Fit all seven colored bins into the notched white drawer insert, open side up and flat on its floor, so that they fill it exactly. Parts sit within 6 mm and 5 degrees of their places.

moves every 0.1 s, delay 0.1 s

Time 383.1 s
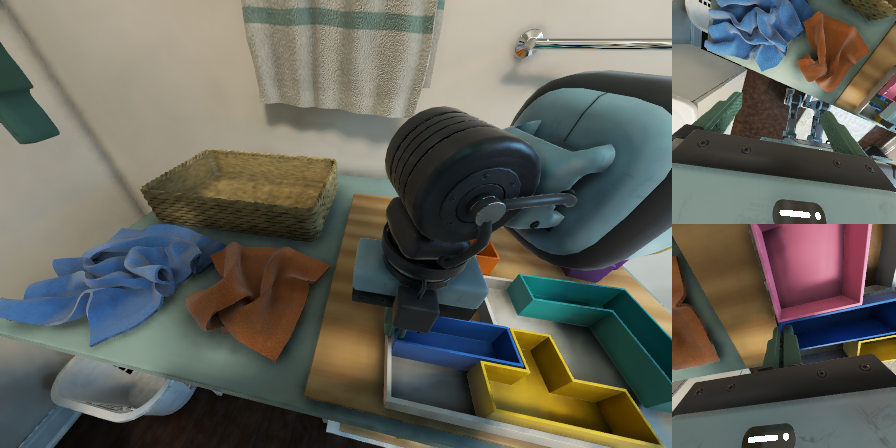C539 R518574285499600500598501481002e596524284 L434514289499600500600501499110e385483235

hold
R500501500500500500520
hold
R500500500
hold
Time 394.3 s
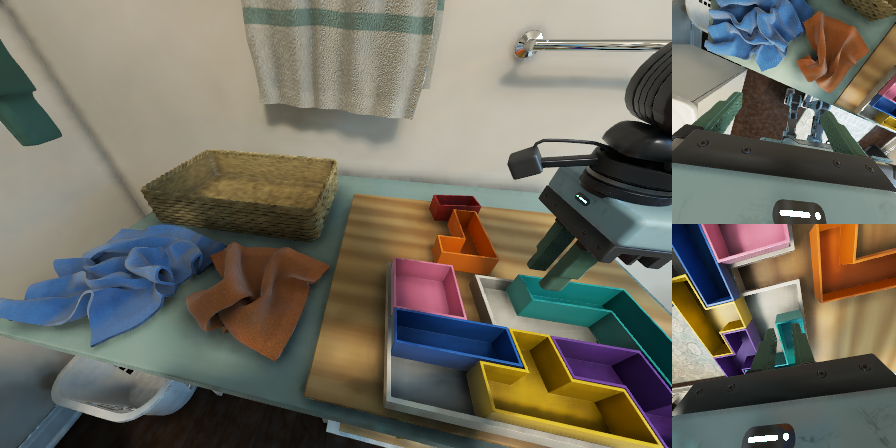C539 R565563301500600499519501598022e626531264 L434515290499600500600501499110e385484235

R478505533e477495523
R484506525
R490507516
R495506507
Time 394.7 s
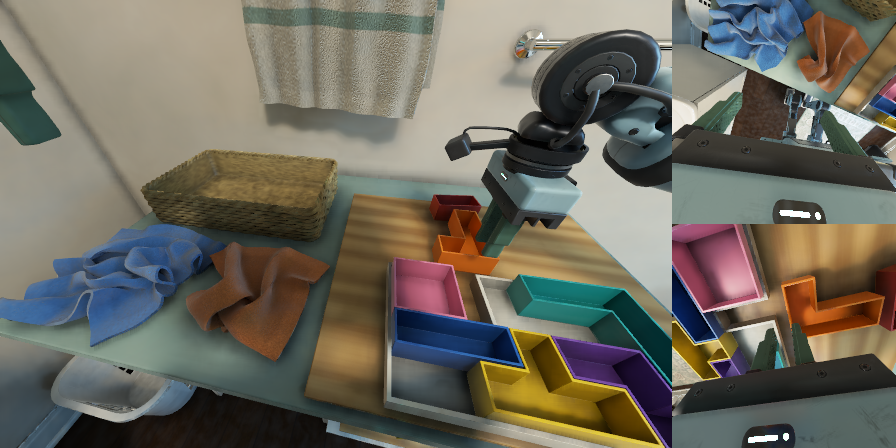C539 R557565314500600499519501598022e618530272 L434514290499600500600501499110e385483235

R499503502
hold
hold
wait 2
R500505500
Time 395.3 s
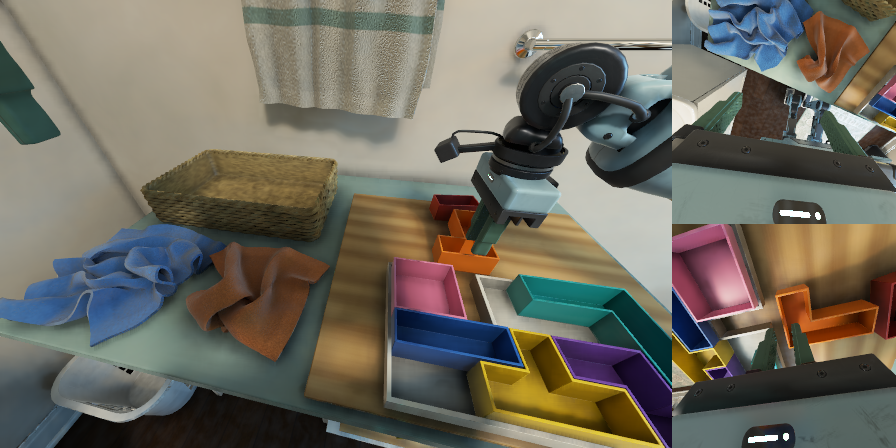C539 R556566315499600499519501598022e617530272 L434514290499600500600501499110e385484235

R500511500501500501500
R501517500
R501519500
R500516500
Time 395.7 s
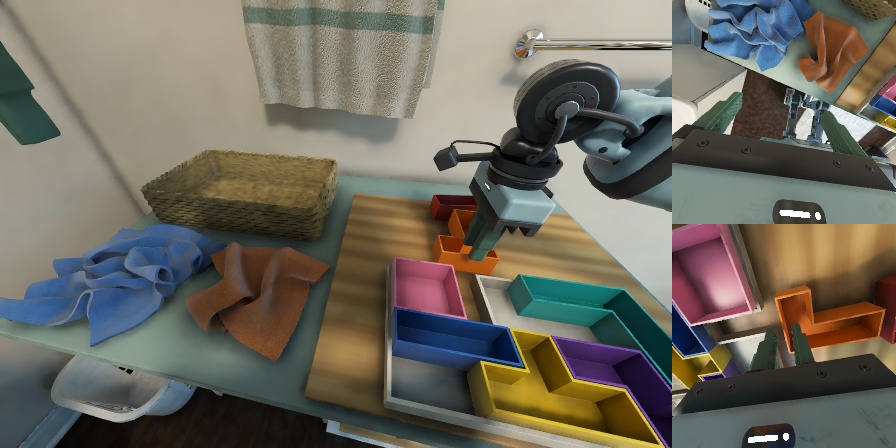C539 R556572315499600500519500598022e619533271 L434514290499600500600501499110e385484235

R499511500
hold
R500502500
R500500500500500500478
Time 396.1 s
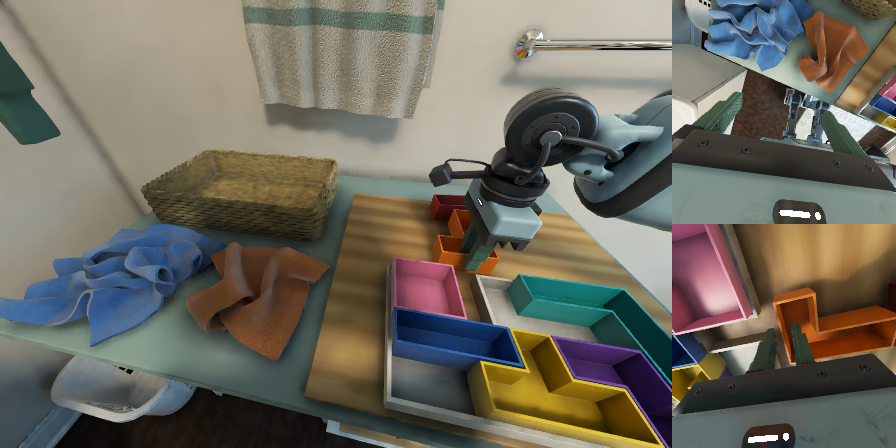C539 R556575315499600500519500598022e619535271 L434514290499600500600501499110e385484235

hold
hold
hold
R500498500
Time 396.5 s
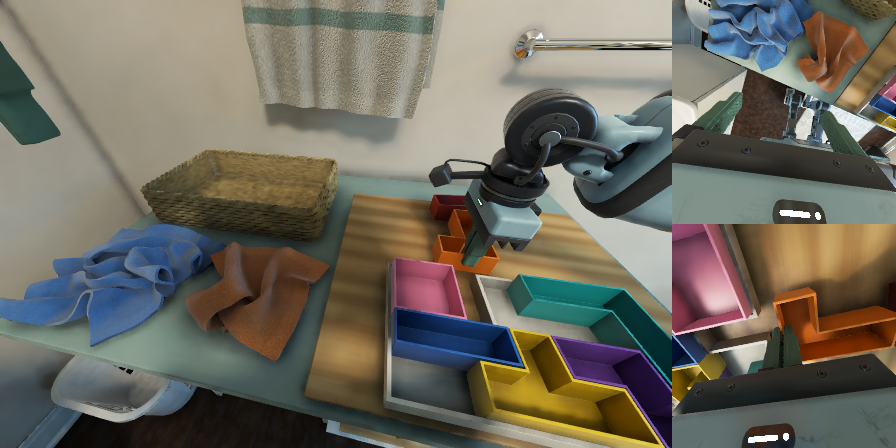C539 R556575315499600500519500598002e619535271 L434514290499600500600501499110e385484235

R500492500
R500483500
R500469499500502500500
R500460497500506500500
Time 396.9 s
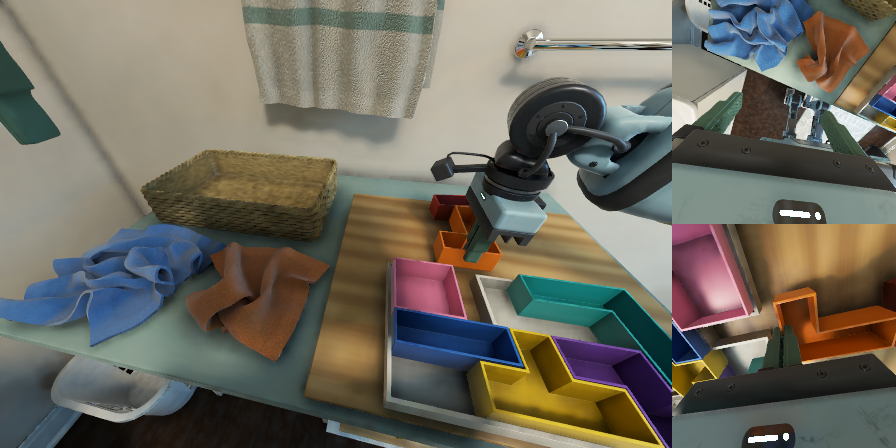C539 R556570315499600500519500598002e618532271 L434514290499600500600501499110e385484235

R500468495500511500500e497482498
R500484493500515500500
R500494492500518500500
R500498492500519500500
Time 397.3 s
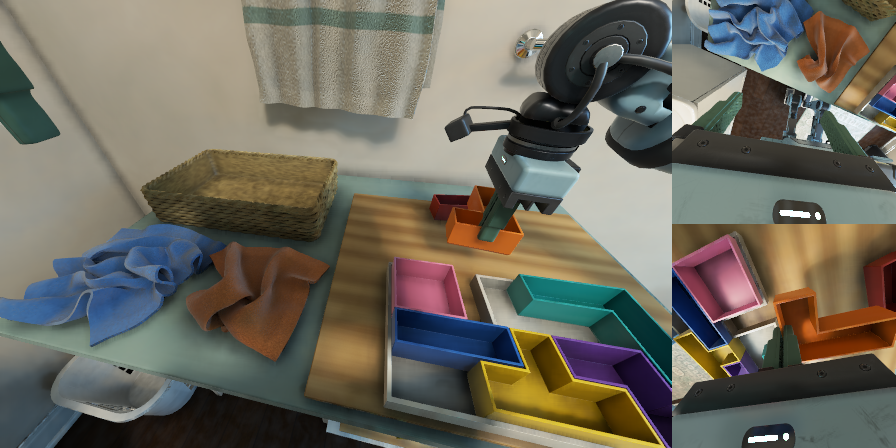C539 R556559313498600500537500593002e618526270 L434514289499600500600501499110e385483235

R500500492500518500500
R500500492500518500500
R500500492500518500500
R500500492499518500500
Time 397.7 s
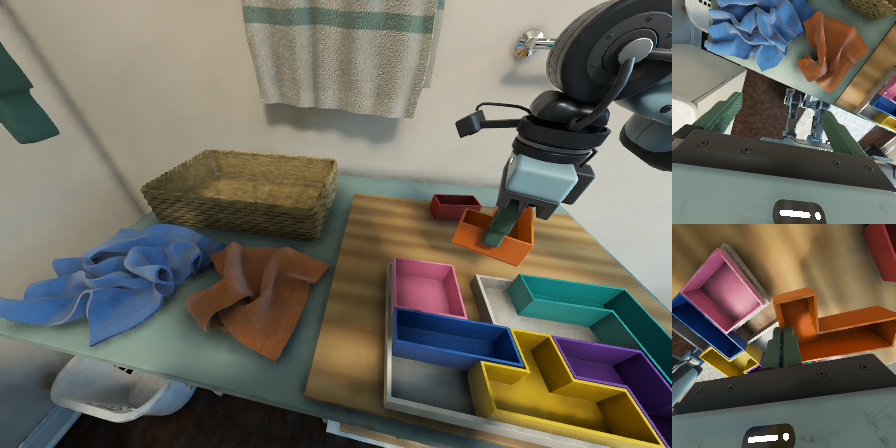C539 R556558309498600501564501577002e619526269 L434514289499600500600501499110e385483235

R500500492499518500500
R500500492500518499500
R500500492500518499500e502494496
R500500492500517500500
